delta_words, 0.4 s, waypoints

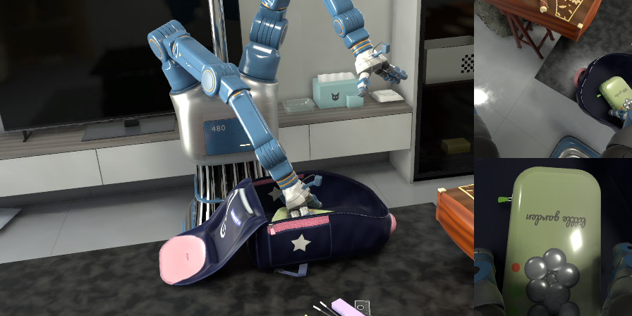R 144 795 1379, 47 87 -17, -34 0 -94, 115, tips 0 -77 113, 15 74 115, -15 78 113. L 385 483 1555, 37 82 -44, -76 0 -65, 115, tips 0 91 100, 15 -91 103, -15 -91 103. Camera 861, -3 39 92, 100 9 0

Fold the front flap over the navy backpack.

R up 6t500499500i500501500m500498501 L right 0t500500499i500500501m500500500
